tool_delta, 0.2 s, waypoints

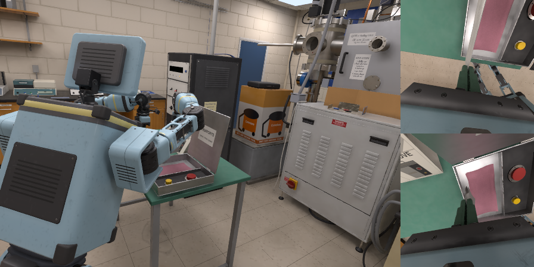R -99 416 1292, -1 100 0, 47 0 -88, 2. L -284 416 1188, 0 100 1, 46 1 -89, 2. Base. Camera 625, 2 30 95, 100 -8 0

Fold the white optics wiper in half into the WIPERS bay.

R500500500500500500503 L500500500500500500503 B500500500
